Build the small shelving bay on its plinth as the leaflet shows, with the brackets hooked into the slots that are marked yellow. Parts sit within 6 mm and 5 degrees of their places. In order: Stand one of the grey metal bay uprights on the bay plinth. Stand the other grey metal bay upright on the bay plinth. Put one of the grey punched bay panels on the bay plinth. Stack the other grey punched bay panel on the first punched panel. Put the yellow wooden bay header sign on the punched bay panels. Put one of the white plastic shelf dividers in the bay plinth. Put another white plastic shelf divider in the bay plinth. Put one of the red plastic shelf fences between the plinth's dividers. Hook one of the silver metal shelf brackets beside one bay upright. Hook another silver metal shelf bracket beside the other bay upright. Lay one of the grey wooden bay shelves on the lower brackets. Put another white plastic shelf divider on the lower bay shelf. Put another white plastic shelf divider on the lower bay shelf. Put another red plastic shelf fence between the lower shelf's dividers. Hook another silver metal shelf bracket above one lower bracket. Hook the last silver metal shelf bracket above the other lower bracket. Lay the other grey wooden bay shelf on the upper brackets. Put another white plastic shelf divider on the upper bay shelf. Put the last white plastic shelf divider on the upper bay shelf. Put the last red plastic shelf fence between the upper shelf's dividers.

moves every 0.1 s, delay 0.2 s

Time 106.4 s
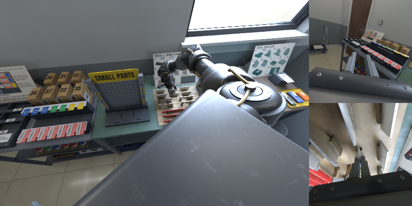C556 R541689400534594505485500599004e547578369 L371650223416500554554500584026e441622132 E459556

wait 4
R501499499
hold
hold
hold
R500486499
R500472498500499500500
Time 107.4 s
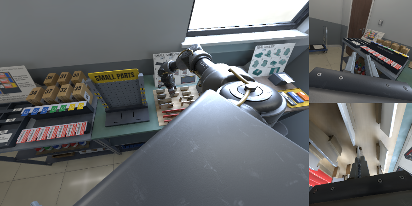C556 R541689400533594505486500599003e548578369 L371650223416500554554500584026e441622132 E459556

R496460493499495500500
R492458486499490500500
R483461474498485500500e511471505
R475468463498482500500
R468475456498480500500
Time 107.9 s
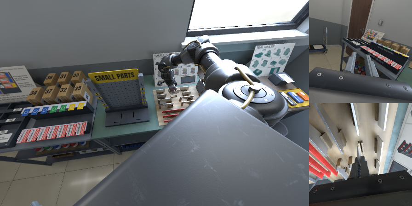C556 R538672395532594508474500597003e555566371 L371650224416500554554500584026e441622132 E459556

R464482454498480500500
R460488454499480500500e471494503
R458492455499480500500e458491503
R456495457499480500500e449495500
R454498459499480500500e447500497
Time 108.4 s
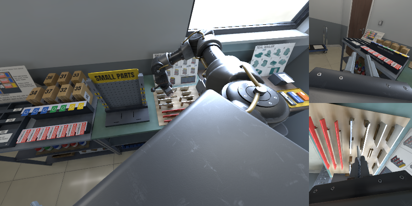C556 R522664375528595516446502584003e546560373 L371650223416500554554500584026e441622132 E459556

R452501461499480500500e442501493
R450503464499480501500e437498488
R447505468500480501500e437500484
R445507471500479501500
R444508474500479501500
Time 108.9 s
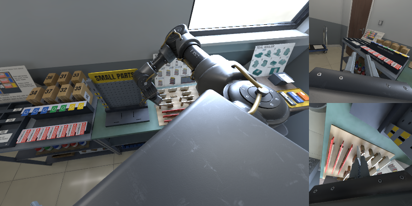C556 R499663356521595524421502561003e517560368 L371650223416500554554500584026e441622132 E459556

R442509478500480501500
R441510482500480501500
R440511486501480501500
R439511491501480501500
R438512495501480501500
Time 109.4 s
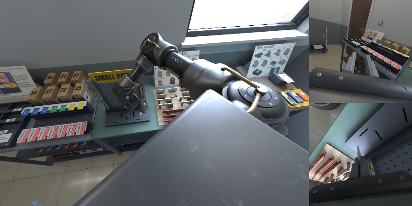C556 R471668345511595529405502530003e494565357 L371650223416500554554500584026e441622132 E459556

R438515499501480501500
R441517503502480501500
R450521506502482502500
R463523506502485501500
R480516505501490501500e495515490
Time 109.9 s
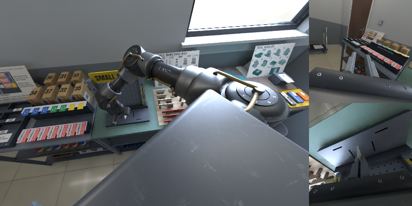C556 R439676344499594533400501494003e480571344 L371650223416500554554500584026e441622132 E459556

R493507503
hold
hold
hold
hold
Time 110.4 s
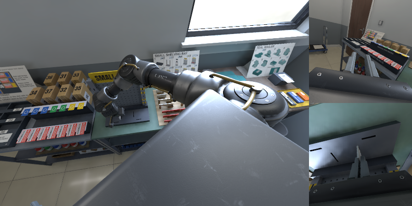C556 R434680345495594534401500485003e478574341 L371650223416500554554500584026e441622132 E459556

R501506502
R501511503
R502513503
R501509502e502511498
R500508500e503513498
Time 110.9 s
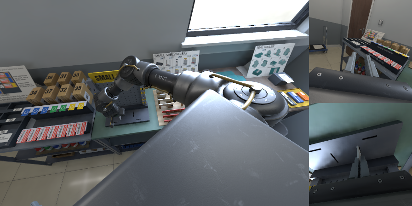C556 R434684346495594534401500485003e479577340 L371650223416500554554500584026e441622132 E459556

R500507500e504512499
R500505500
hold
hold
R501500500500501500510
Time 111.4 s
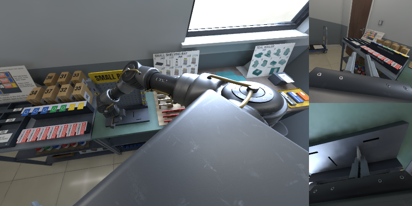C556 R434686346495594534401500485003e480581340 L371650223416500554554500584026e441622132 E459556

R501500500500501500507
hold
R500500500
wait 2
R500486495500500500516
R504473491
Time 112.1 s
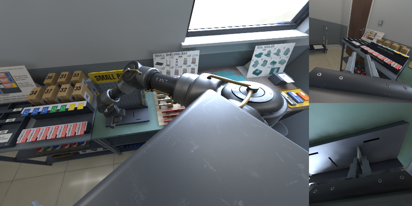C556 R434687346495594534401500486010e480581340 L371650223416500554554500584026e441622132 E459556

R518467492500504500500
R536473497500509500500
R550481504500513500500
R557488510499515501500
R561494514499517500500e536494528
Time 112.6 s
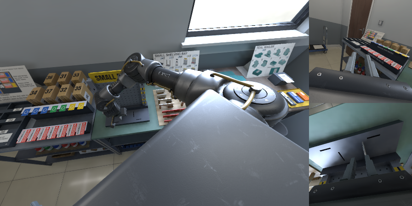C556 R446674344498594534400499496026e487573349 L371650224416500554554500584026e441622132 E459556

R561495516499517500500
R560496517499517500500
R560497519499518500500
R559497520500518500500e539487521
R559497522499518499500e538484518
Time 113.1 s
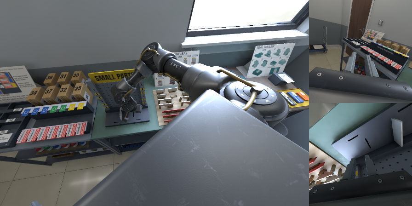C556 R472672351505594533402498521026e507571362 L371650224416500554554500584026e441622132 E459556

R558497523499518499500e543486517
R557497524499519499500
R556497525500519500500
R555497527500519500500
R555497528499519499500
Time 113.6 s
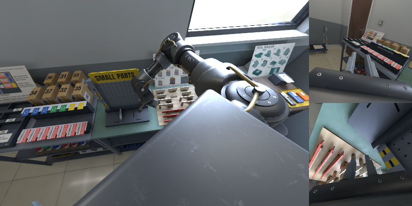C556 R500670362515595528413499550026e530565371 L371650224416500554554500584026e441622132 E459556

R554497529499520499500
R552497530500520499500
R552497532500520499500
R551497533500519499500
R550498534500519500500
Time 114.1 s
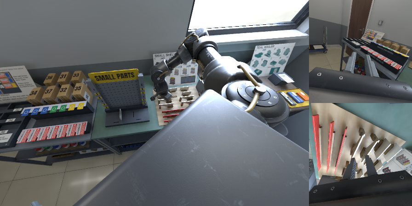C556 R527669376525595521435500576026e556562372 L371650223416500554554500584026e441622132 E459556

R550500535501519499500
R549502535501519499500
R547506536501519499500e515501496
R544510535501519499500e508508497
R537518529501517499500
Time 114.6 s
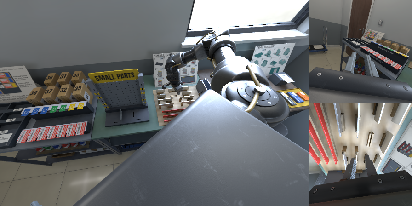C556 R551669393531594512463500593026e570561369 L371650223416500554554500584026e441622132 E459556

R528523521501514499500
R515518511501508500500
hold
hold
hold
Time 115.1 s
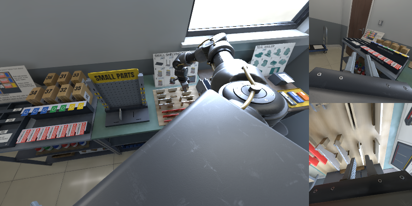C556 R565677404534594505485500599026e569567368 L371650223416500554554500584026e441622132 E459556

hold
hold
R500500501
R501505501
R504513500
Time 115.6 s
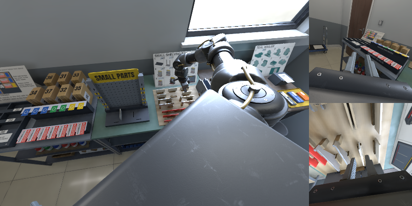C556 R565677404534594506485500599026e569567368 L371650223416500554554500584026e441622132 E459556

R507520500499500499500
R508522501
R507521501500500500500
R506517501
R504512500
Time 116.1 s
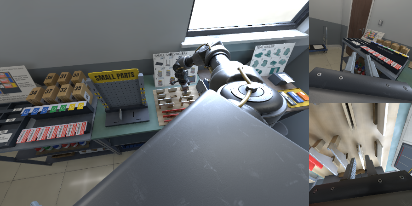C556 R568684404535594505485501599026e566574368 L371650223416500554554500584026e441622132 E459556

hold
hold
hold
R500500500500500500474
hold
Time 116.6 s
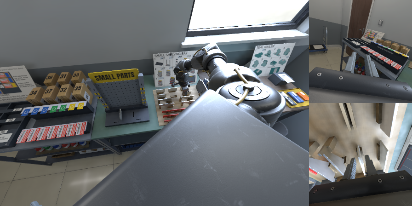C556 R569688404534594505485500599026e565576367 L371650223416500554554500584026e441622132 E459556

hold
hold
hold
hold
hold
hold
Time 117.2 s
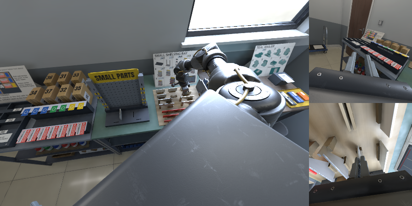C556 R569689404534594505485500599003e565576367 L371650223416500554554500584026e441622132 E459556

R500486500
R499473499500499500500
R493461495498495500500
R486460490497490500500e513469503
R472464481496485500500
R461472473495482500500
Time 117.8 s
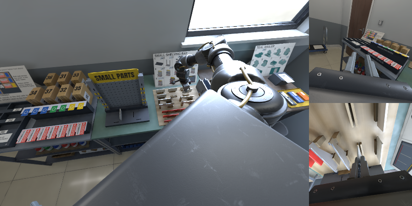C556 R567676403534594506479502598003e571566368 L371650223416500554554500584026e441622132 E459556

R454481467495481500500
R452486464495480500500
R452491462496480501500
R451493462496480501500e473496507
R452496463497480501500
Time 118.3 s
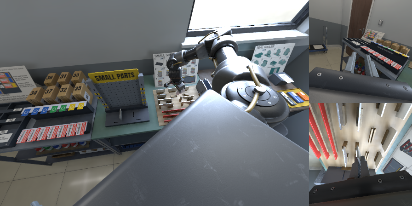C556 R545666387530595510449508585003e568561370 L371650223416500554554500584026e441622132 E459556

R450497463497479502500
R450499463498479502500
R451500463499480503500
R450502464499480503500e453505501
R449503464500479503500e448507498
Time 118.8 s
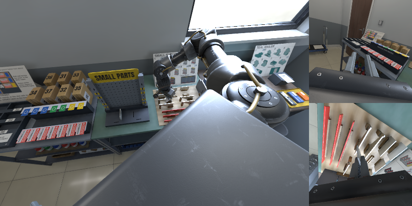C556 R519665367522596517420508560003e551562372 L371650223416500554554500584026e441622132 E459556

R447504467501479502500
R446505468501479502500
R444506472501480502500
R444507475502480503500
R443509480503480503500
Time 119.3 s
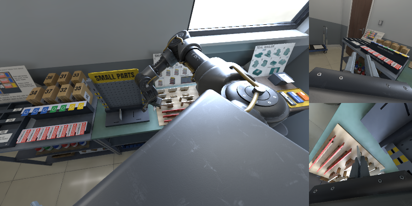C556 R495667353513596523405505531003e524566369 L371650223416500554554500584026e441622132 E459556

R441511485504480502500e451510480
R440514492504480502500e454508478
R442518499504481502500
R453523505504483502500
R467527508504486502500
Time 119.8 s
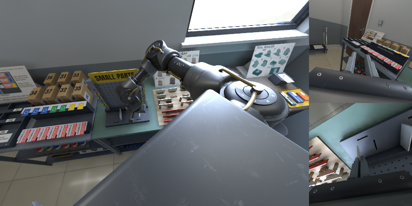C556 R464675347499595532400501496003e502572360 L371650224416500554554500584026e441622132 E459556

R484519507503492501500
R495508504
hold
hold
hold
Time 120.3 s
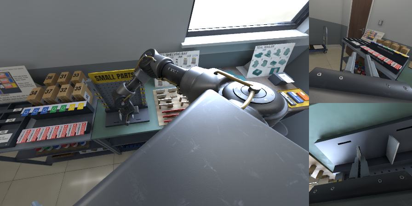C556 R457681349495594535401500486003e497577355 L371650223416500554554500584026e441622132 E459556

hold
hold
hold
R500505502
R500510503
R500512503
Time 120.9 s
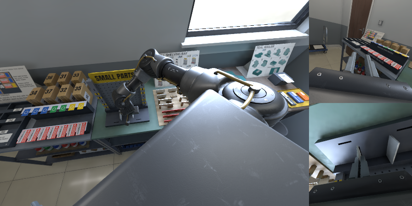C556 R458681349495594534401500486003e497577356 L371650223416500554554500584026e441622132 E459556

R500510502
R500508501
R500507500
hold
hold
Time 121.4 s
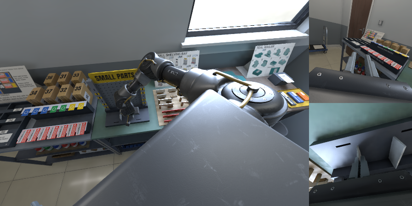C556 R458686350495594534401500486003e498580354 L371650223416500554554500584026e441622132 E459556

hold
R500501500500500500510
R500501500500500500507
hold
hold
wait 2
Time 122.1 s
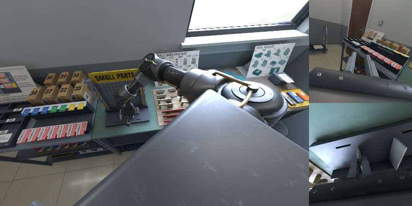C556 R458687350496594534401500486010e498581354 L371650223416500554554500584026e441622132 E459556

R501487496500500500516
R503475492500501500500
R509468491499506501500
R517472493497512502500e507482510
R527480499496517502500e516485514
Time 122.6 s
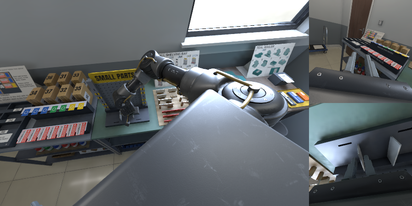C556 R459679348496594534401500488026e498576356 L371650223416500554554500584026e441622132 E459556

R535488505495519502500e526492516
R541494508495520501500
R543497509495519501500
R543499509496519501500
R544499509496519502500
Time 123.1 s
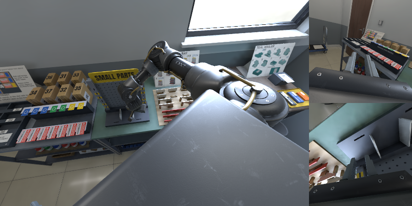C556 R475673349502596527402497519026e511572364 L371649223416500554554500584026e441622132 E459556

R544499509496520502500
R545500508496520501500
R545500508496519501500
R546499508496519501500e548493507
R545498508496519501500
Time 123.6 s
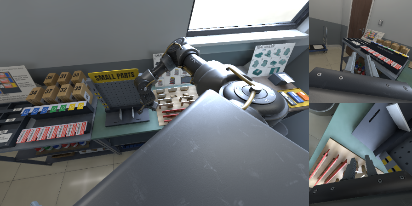C556 R497672354507598519414496551026e533571370 L371650223416500554554500584026e441622132 E459556

R545498508497520501500
R546499508497520501500
R546498508497520501500
R546498507497519502500
R546499507497519502500
